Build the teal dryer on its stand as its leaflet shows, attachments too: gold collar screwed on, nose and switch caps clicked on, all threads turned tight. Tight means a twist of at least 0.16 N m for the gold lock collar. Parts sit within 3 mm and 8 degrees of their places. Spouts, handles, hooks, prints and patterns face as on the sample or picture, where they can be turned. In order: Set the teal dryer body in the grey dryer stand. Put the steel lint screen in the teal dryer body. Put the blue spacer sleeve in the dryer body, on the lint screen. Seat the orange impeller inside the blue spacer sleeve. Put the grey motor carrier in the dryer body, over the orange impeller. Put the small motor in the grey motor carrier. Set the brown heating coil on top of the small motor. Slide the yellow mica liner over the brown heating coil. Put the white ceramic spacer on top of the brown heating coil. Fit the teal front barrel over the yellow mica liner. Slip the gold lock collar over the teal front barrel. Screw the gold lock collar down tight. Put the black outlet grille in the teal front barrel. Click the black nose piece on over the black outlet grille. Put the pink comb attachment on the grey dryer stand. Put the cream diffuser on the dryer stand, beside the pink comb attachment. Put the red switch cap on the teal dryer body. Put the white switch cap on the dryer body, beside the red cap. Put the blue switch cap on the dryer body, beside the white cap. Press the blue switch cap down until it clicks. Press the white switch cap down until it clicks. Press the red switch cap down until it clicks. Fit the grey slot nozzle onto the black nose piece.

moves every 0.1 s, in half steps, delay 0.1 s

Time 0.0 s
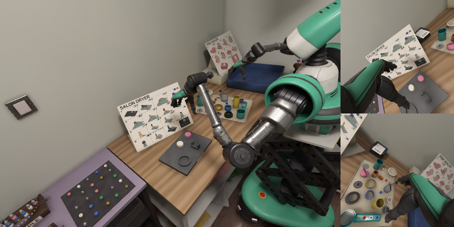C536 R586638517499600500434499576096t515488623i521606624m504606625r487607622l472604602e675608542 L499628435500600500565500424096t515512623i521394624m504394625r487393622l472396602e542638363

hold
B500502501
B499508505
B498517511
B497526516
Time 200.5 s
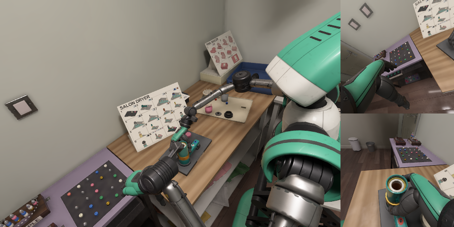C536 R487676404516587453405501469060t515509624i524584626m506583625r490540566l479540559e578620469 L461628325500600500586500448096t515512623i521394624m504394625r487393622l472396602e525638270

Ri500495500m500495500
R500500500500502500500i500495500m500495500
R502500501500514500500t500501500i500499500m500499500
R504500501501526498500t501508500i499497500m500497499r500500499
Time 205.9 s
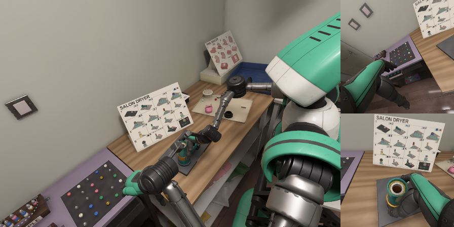C536 R488671404453586483467501594070t514504624i524589626m507588626r490542559l478540552e567619458 L461628325500600500586500448096t515512623i521394624m504394625r487393622l472396602e525638270

R500422500r500498504l500499505e501464504
R502430501r500499504e499468502
R500448500r500500502
R500466500r500501501
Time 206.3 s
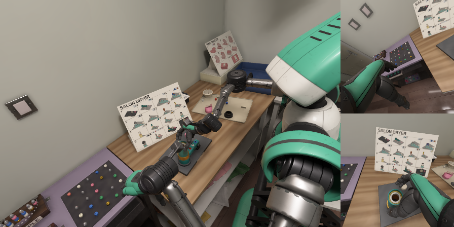C536 R489654404453587483467501594071t515504624i523590626m507589626r490540565l478539559e567610459 L461628325500600500586500448096t515512623i521394624m504394625r487393622l472396602e525638270

R500484500
Rr500500501
hold
hold
R507500512500498500500t500507500i500496499m500494499
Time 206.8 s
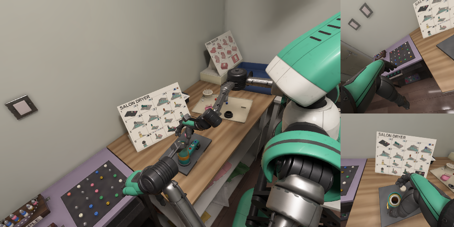C536 R489651404453587483467501594071t515504624i523590626m507589626r490540566l478539560e567610459 L461628325500600500586500448096t515512623i521394624m504394625r487393622l472396602e525638270

R517500526501494496500t500512500i500490499m500489499
R530504546504488495500t500513500i500489500m500488500
R542508564505482491500t500512500i500487500m500488500e559492563
R550514577505478489500t500510500i500488500m500488500e575490570
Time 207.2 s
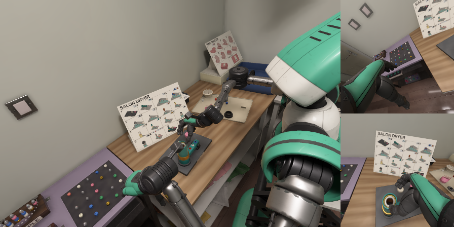C536 R492652410456588482463501593052t515514624i523581625m507580625r490540566l478539560e572610465 L461628325500600501586500448096t515512623i521394624m504394625r487393622l472396602e525638270

R555516583505476489500t500509500i500488500m500488500e590494570
R556516585507476490500t500509500i500490500m500495500e598498564
R556516585507476490500t500504500i500496500m500495500e603498555
R557518583508476488500t500503500i500497500e604498545
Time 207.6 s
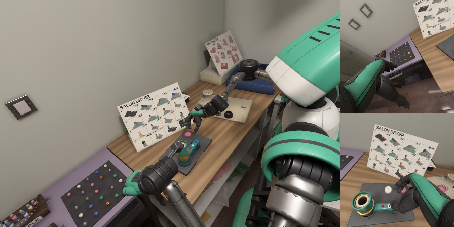C536 R504655427466592479448500585027t515525624i523567625m507567625r490540566l478539560e591608479 L461628325500600501586500448096t515512623i521394624m504394625r487393622l472396602e525638270

R554518585510476488500t501500500i500499500m500499500e602498534
R554518585509476490500t501505499i500497499m499498499r500501498l501501499e607498527
R555518583509476490500t500502500i500499500m500499500r500501500l501500500e603500518
R557520583509478490500t500502500e600502508
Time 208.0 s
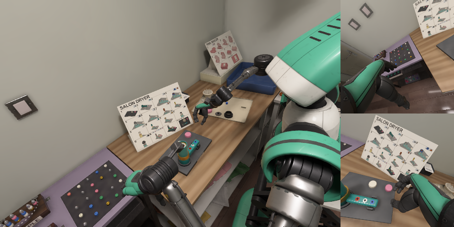C536 R518660448479596480431500573020t515529624i523563625m506564625r490540565l479539559e619608488 L461628325500600501586500448096t515512623i521394624m504394625r487393622l472396602e525639270

R557520583511478491500t500503499i500499500m500498500r500500498l500500498e598502502
R557522583510476493500t500501500i500501500m500499500r500500501l500500501e592504494
R555522583510476493500i500501500m500501500l500500501e584504489
R555522583510476493500t499499501i500501501l500500501
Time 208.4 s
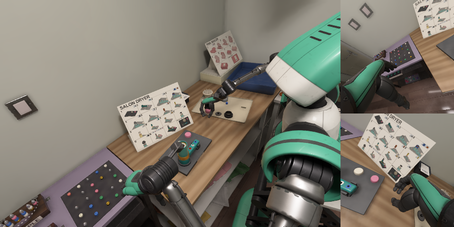C536 R529664464487598484421499561016t516531624i523563625m506562625r490540564l479539558e635609488 L461628325500600501586500448096t515512623i521394624m504394625r487393622l472396602e525638270

R555522583512476493500
R555524583512476493500t500499500
R555528581512476493500
R556532579512476495500
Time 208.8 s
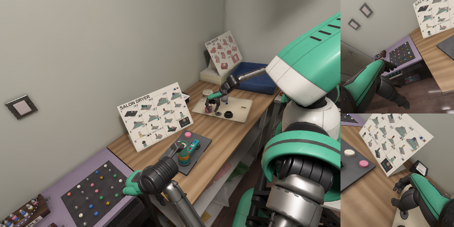C536 R543670484495600492410499544019t515530624i523564626m507564625r490541566l478539559e653610483 L461628325500600501586500448096t515512623i521394624m504394625r487393622l472396602e525638270

R553538576512476495500
R542546562511482497500
R529548544509488498500
R516540523
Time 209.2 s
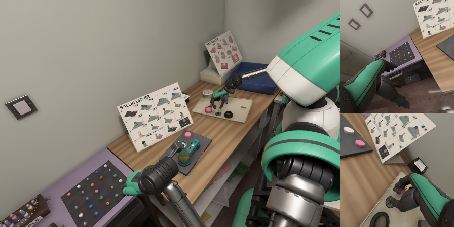C536 R552678498498600498405499531020t515529624i523564626m507564625r490541566l478539559e658610481 L461628325500600500586500448096t515512623i521394624m504394625r487393622l472396602e525638270

R506530508
R502516501
hold
hold
